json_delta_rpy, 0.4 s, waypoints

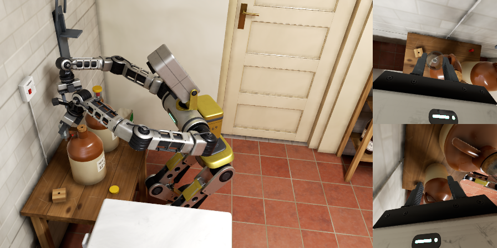R 517 -316 942, -2 24 -97, -100 -9 0, 60. L 594 -79 990, 43 -29 -85, -56 -83 0, 38. Base. Camera 638 1209 1984, -35 -70 -62, -91 41 5

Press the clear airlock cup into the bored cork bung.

{"right": {"position": {"x": 0.5, "y": 0.2, "z": 0.3}}, "left": {"position": {"x": -58.6, "y": -36.7, "z": 47.6}, "rotation": {"roll": 0.0, "pitch": 0.1, "yaw": 0.1}, "grip": 0.26}, "base": {"forward": 0.2, "left": 0.0, "turn_left": -0.1}}
